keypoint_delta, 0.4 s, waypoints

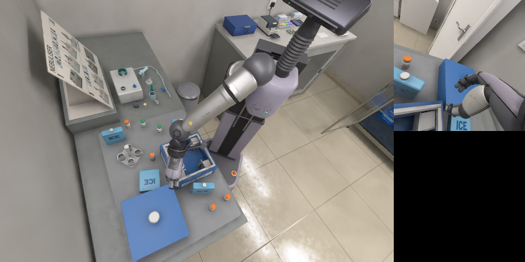R 25 658 209, 12 99 -3, -26 0 -97, 37, tips 13 15 105, 20 64 105, 5 65 105, -9 34 56. Base. Camera 806, 12 83 54, 99 -15 0

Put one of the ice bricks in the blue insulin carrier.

R597516487504497507537497513t500500500i500500500m500501500r500500500 B500500500
